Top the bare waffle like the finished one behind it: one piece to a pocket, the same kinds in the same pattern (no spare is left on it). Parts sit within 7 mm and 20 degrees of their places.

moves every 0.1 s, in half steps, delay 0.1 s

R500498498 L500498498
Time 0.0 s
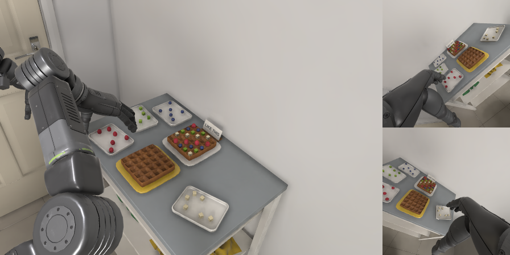C539 R455622392500600500584500554096t515488623i521606624m504606625r487607622l472604602e466600310 L396645439500600500416500446096t515512623i521394624m504394625r487393622l472396602e302622442

B503503500
B511510500
B521520499
B531530498
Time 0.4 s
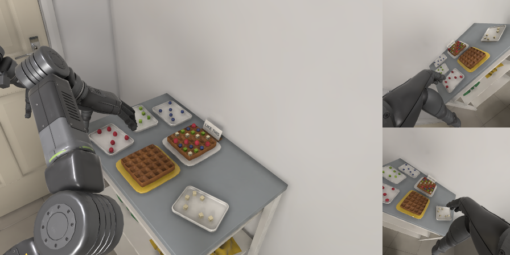C539 R455621394500600501584500554096t515488623i521606624m504606625r487607622l472604602e466600313 L396644442500600500416501446096t515512623i521394624m504394625r487393622l472396602e303622444

B538537498
B543540498
B544541498
B542539498
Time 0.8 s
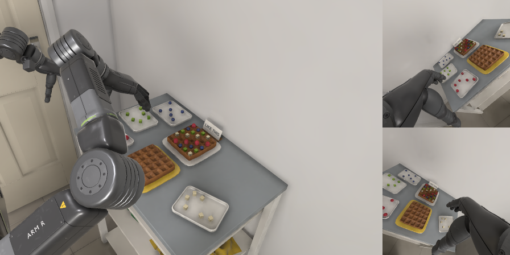C539 R461622419500600500585500553096t515488623i521606624m504606625r487607622l472604602e471600333 L403646466500600500416500446096t515512623i521394624m504394625r487393622l472396602e309622466

B537535499
B529527499
B519518499
R497496488 B508508500
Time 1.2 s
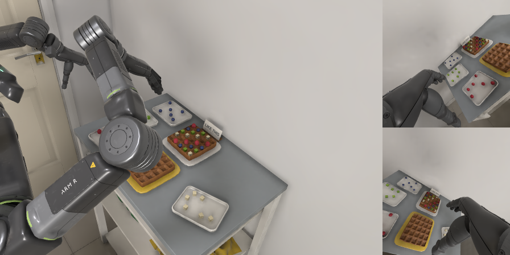C539 R467622438500600499585501553096t515488623i521606624m504606625r487607622l472604602e477600354 L409646486500600499415499447096t515512623i521394624m504394625r487393622l472396602e315622487

hold
hold
hold
hold
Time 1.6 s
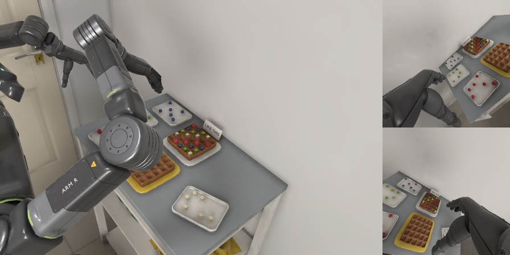C539 R467621437500600500585500553096t515488623i521606624m504606625r487607622l472604602e478599356 L409645485500600500415500447096t515512623i521394624m504394625r487393622l472396602e316622490

hold
hold
hold
hold
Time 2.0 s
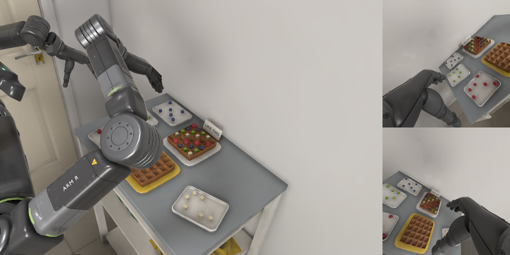C539 R467622439500600500585500553096t515488623i521606624m504606625r487607622l472604602e478600357 L409645487500600499415500447096t515512623i521394624m504394625r487393622l472396602e316622490

hold
hold
hold
Li498500500m500513500r500505501
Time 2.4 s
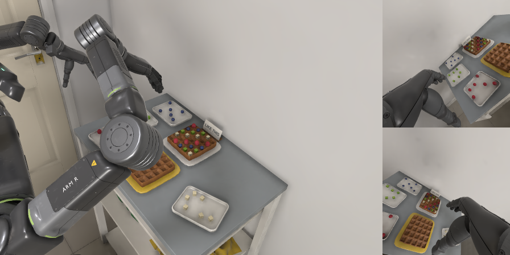C539 R467622439500600500585500553096t515488623i521606624m504606625r487607622l472604602e478600357 L409645487500600500415500447096t515512623i521394624m504394625r487393622l472396602e316622490

Li496500500m500539491r500528499l501515506
Li495500500m501556468r501560478l505546502
Lm502545454r502558452l507563477
Li498500500m502521461r505532448l506545454
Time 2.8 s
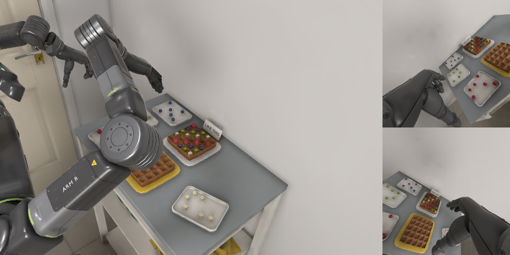C539 R467622439500600500585500553096t515488623i521606624m504606625r487607622l472604602e478600357 L409645487500600500415500447077t515512623i517395624m505445604r486443610l474430608e316622490

Lm501505480l503516460
Ll501501482
Ll500499494
Ll501500496
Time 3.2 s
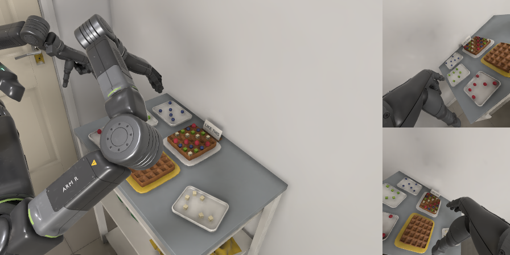C539 R467622439500600500585500553096t515488623i521606624m504606625r487607622l472604602e478600357 L409645487500600500415500447072t515512623i515395624m506456575r490460567l478461563e316622490

Ri498500500m500487500r500495501 Ll500499497
Ri496500500m500461491r500472499l501485506
Ri495500500m501444468r501440477l505454502
Rm502455454r502443452l507437477
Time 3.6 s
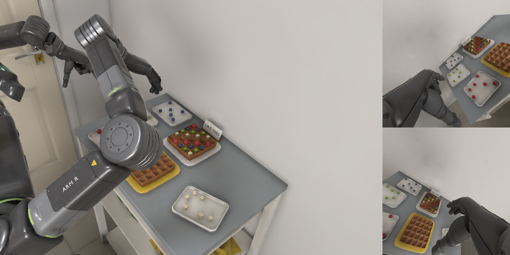C539 R467622439500600500585500553088t515488623i518605624m504577621r487586622l473594607e478600357 L409645487500600500415500447072t515512623i515394624m506456575r491460566l478461560e316622490

Ri498500500m502479461r505468448l506454454
Rm501495480r502494469l504483458
Rr500500490l500500480
Rr500500498l500502495
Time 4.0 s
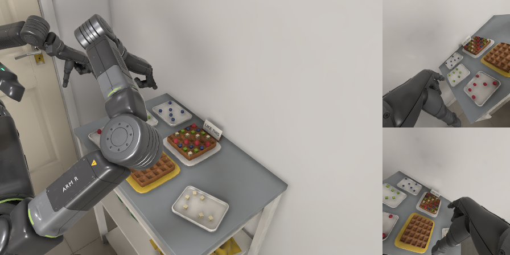C539 R467622439500600500585500553071t515488623i515605624m506544575r490540568l478538563e478600357 L409645487500600500415500447072t515512623i515394624m506456575r491460566l478461560e316622490

Rt500504501i500496501r500500499l501501498
R502504496t500510501i500490501r500500499e498496496
R509512487t500512501i500489501e503494480
R526524469500496500500t500513500i500487500e518502457
R543534450500494500500t500512500i500487500e535518438
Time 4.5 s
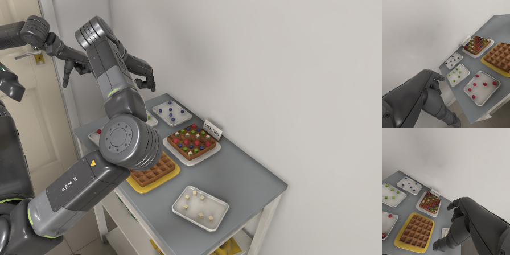C539 R468623438500600500585500553060t515495624i515597625m506544575r490540566l479539560e478599355 L409645487500600500415500447072t515512623i515394624m506456575r491460566l478461560e316622490

R558544433500494500500t500513500i500487500
R568546424500494500500t500514500i500487500
R570548422500494502500t500512500i500488500
R568548424500494500500t500510500i500488500
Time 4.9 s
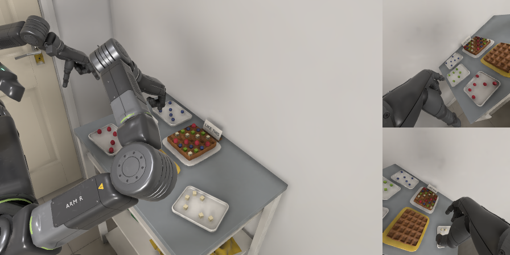C539 R479632425500600500582500557033t515513624i515579625m506544575r490540566l479539560e486605340 L409645487500600500415500447072t515512623i515394624m506456575r491460566l478461560e316622490

R568548422500494500500t500508500i500496500
R568546422500494500500t500507500i500496500
R568546422500494500500t500503500i500497500
R568546422500494500500t500500499i500499500
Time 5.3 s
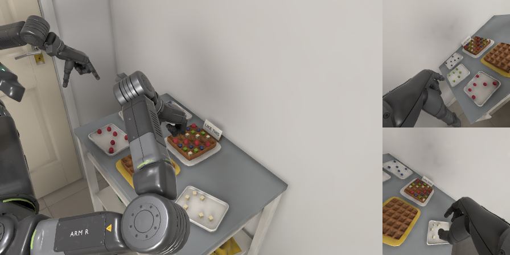C539 R494642410500600500580500560017t515524624i516570625m506544575r490540566l479539560e492617321 L409645487500600500415500447072t515512623i515394624m506456575r491460566l478461560e316623490

R568548422500496500500t501511497i501489497m500500498r500500498l500500498
R568548424500496500500t499500500i499500500m500500499r500500499l500500499
R568548424500494500500t501509498i501491498m500500499r500500499l500500499
R564546426500494500500t501517495i502483495m500500497r500500497l500500497
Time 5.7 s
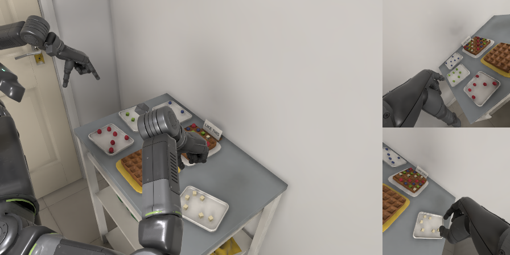C539 R508653394500600500577500563007t516531623i516563624m506544573r490540565l479539559e492629302 L409645487500600500415500447072t515512623i515394624m506456575r491460566l478461560e316623490

R558542433500494500500t500498501i500502501m500500501r500500501l500500501
R545534450t499491503i498510503
R526522471500498500500l500500502
R511510489
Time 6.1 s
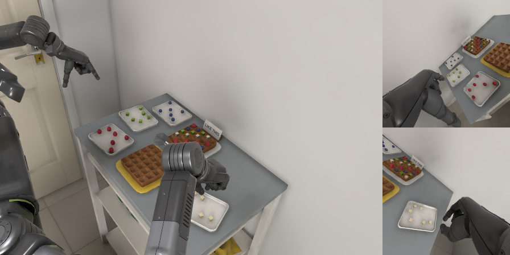C539 R520662380500600500575500566005t515532623i516562625m506544574r490540565l479539559e488637290 L409645486500600500415500447072t515512623i515394624m506456575r491460566l478461560e316623490

hold
hold
hold
hold
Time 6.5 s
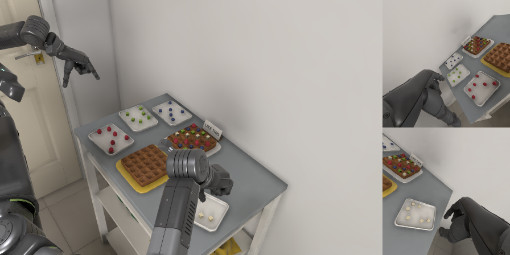C539 R521663379500600500575500567012t515527625i515566626m506544574r490540566l478539560e487638289 L409645486500600500415500447072t515512623i515394624m506456575r491460566l478461560e316623490

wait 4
R500498500
L500498504
L501498510498498498500
L499500518496494494500e494518502
L499500526494492492500e492524504
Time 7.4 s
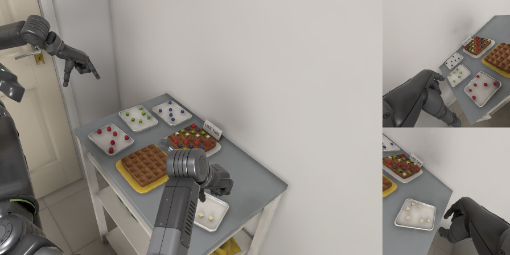C539 R521663379500600500575500567012t515527625i515566626m506544574r490540566l478539560e487638289 L409645488501600499416500446072t515512623i515394624m506456575r491460566l478461560e316623491

L500500534491490490500e492530506
L500504542489488489500e494538508
L502510546487488489500e497548512
L507512552487488489500e503548514
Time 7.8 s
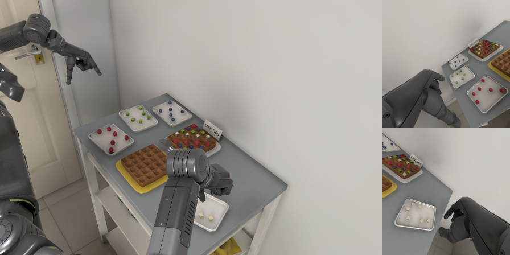C539 R521663379500600500575500567012t515527625i515566626m506544574r490540566l478539560e487638289 L410646495509599492420502440072t515512623i515394624m506456575r491460566l478461560e314630492

L511518553485488487500e509554516
L517524553485490487500e515556517
L525530553485490489500e523556521
L533536548485492491500e533554522
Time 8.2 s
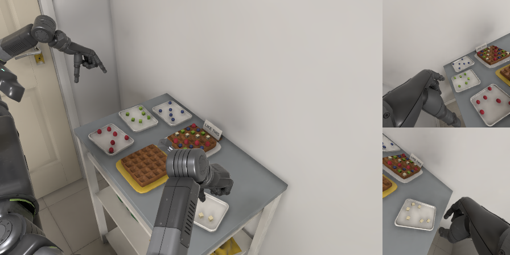C539 R521663379500600500575500567012t515527625i515566626m506544574r490540566l478539560e487638289 L413650506519597482426502433072t515512623i515394624m506456575r491460566l478461560e316641495

L544540544486494493500e541550526
L556542537488496495500e551546525
R500498498500498500500 L566538529492498498500e564538527
R500500498 L571540520494500502500e567530524
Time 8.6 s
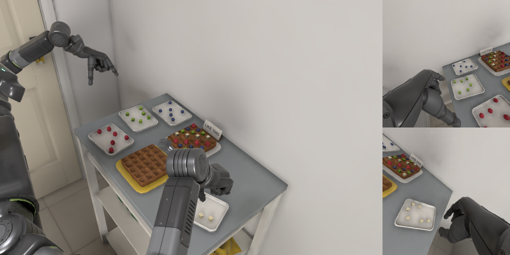C539 R521663379500600500574500567012t515527625i515566626m506544574r490540566l478539560e487638289 L423659515524593473428499430072t515512623i515394624m506456575r491460566l478461560e324652500

L577534514496502502500e571518522
L583532508500504504500e575508520
L582526502506506508500e579498518
L582518496511506509500e577490514
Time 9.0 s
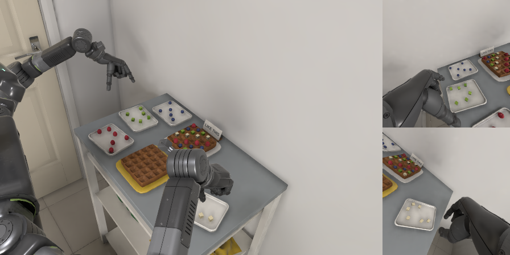C539 R522663379500600500574500567012t515527625i515566626m506544574r490540566l478539560e487638289 L440667518521593471427495432072t515512623i515394624m506456575r491460566l478461560e340657505

L576510494513504509500e575480510
L572504494517504509500e570472506
L564498497519504509500e562468503
L556494497519504509500e560464501
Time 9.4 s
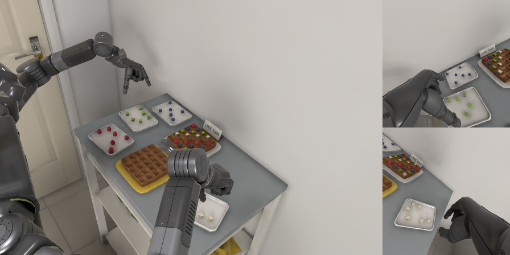C539 R522663379500600500574500567012t515527625i515566626m506544574r490540566l478539560e487638289 L456669518512597480424496435072t515512623i515394624m506456575r491460566l478461560e356653507

L548488499521502509500e552462497
L540484502520500507500e544464496
L532482502518500505500e536468494
L522488503516500505500e532474494
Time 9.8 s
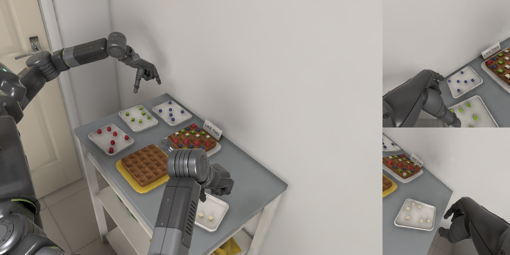C539 R522663379500600500574500567012t515527625i515566626m506544574r490540566l478539560e487638289 L465667519506600493424500435072t515512623i515394624m506456575r491460566l478461560e367645507

L518484503512500505500e522472493
L510488503510500503500
L506492500
L500500500
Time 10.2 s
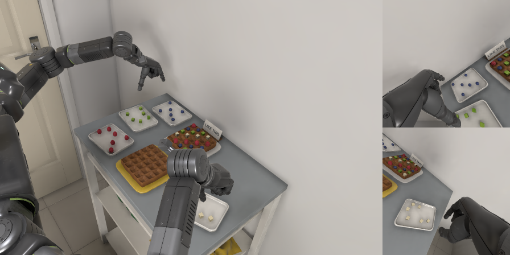C539 R522663379500600500574500567012t515527625i515566626m506544574r490540566l478539560e487637288 L469665520503600502424503436072t515512623i515394624m506456575r491460566l478461560e372639506

hold
hold
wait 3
L496496498
hold
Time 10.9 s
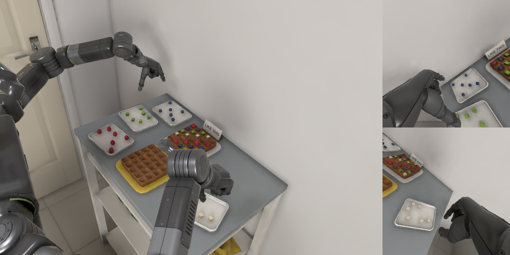C539 R522663379500600500574500567012t515527625i515566626m506544574r490540566l478539560e487638288 L469665520503600502424503436072t515512623i515394624m506456575r491460566l478461560e373640506

hold
L498496498
hold
Lt500498501i500502501
L498500498t500493502i500507502
L500504500t500488501i500512501
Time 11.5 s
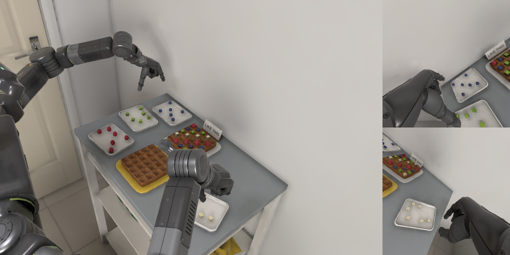C539 R522663379500600500574500567012t515527625i515566626m506544574r490540566l478539560e487638288 L469664520503600502424503436071t515512623i515395624m506456575r491460566l478461560e373639506

L504512502t500487500i500511500
L508520504t500491500i500508498
L510526507t500495500i499509490
L515528509i500512483
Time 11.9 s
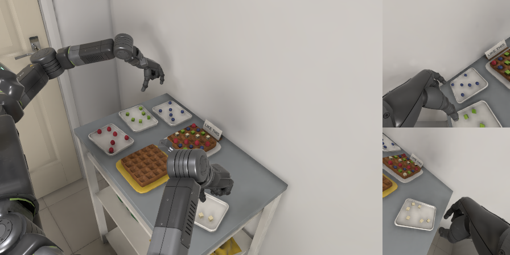C539 R522663379500600500574500567012t515527625i515566626m506544574r490540566l478539560e487638288 L470667520503600502424503436050t515498626i515410625m506456575r491460566l478461560e373641506

L517530509t500500497i501510485
L517528509t500495493i501509492
L515528509t501489485i502510498
L515530509t501489484i502511499
